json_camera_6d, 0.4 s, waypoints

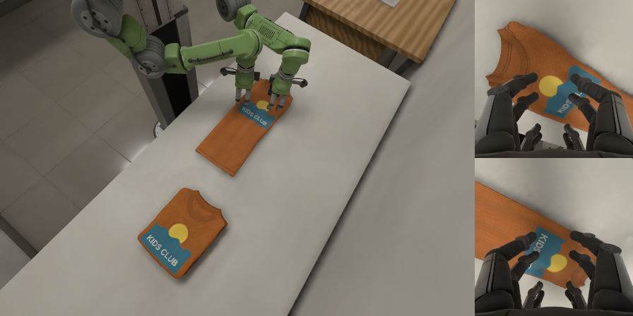R 25 -258 910, -2 37 93, 11 -92 37, 52, tips 18 -34 146, 18 33 146, -18 34 147, -18 -34 147. L 151 -240 914, -12 35 93, -12 92 -37, 51, tips 19 34 147, 18 -33 147, -18 -34 147, -18 34 147. Base. Camera 1622, 8 -36 -93
{"right": {"position": [0.025, -0.258, 0.910], "rotation": [-0.993, -0.113, 0.018, 0.112, -0.924, 0.366], "gripper": 0.052, "thumb": [0.018, -0.034, 0.146], "index": [0.018, 0.033, 0.146], "middle": [-0.018, 0.034, 0.147], "ring": [-0.018, -0.034, 0.147]}, "left": {"position": [0.151, -0.240, 0.914], "rotation": [0.985, 0.159, 0.072, -0.122, 0.921, -0.369], "gripper": 0.051, "thumb": [0.019, 0.034, 0.147], "index": [0.018, -0.033, 0.147], "middle": [-0.018, -0.034, 0.147], "ring": [-0.018, 0.034, 0.147]}, "base": [0.000, 0.000, 0.000]}

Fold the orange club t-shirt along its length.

{"right": {"position": [0.026, -0.259, 0.911], "rotation": [-0.993, -0.113, 0.017, 0.112, -0.923, 0.368], "gripper": 0.052, "thumb": [0.018, -0.034, 0.146], "index": [0.018, 0.034, 0.147], "middle": [-0.018, 0.035, 0.147], "ring": [-0.018, -0.034, 0.147]}, "left": {"position": [0.151, -0.240, 0.915], "rotation": [0.985, 0.153, 0.075, -0.115, 0.922, -0.370], "gripper": 0.052, "thumb": [0.019, 0.034, 0.147], "index": [0.018, -0.034, 0.147], "middle": [-0.018, -0.034, 0.147], "ring": [-0.018, 0.034, 0.147]}, "base": [-0.001, 0.052, -0.213]}
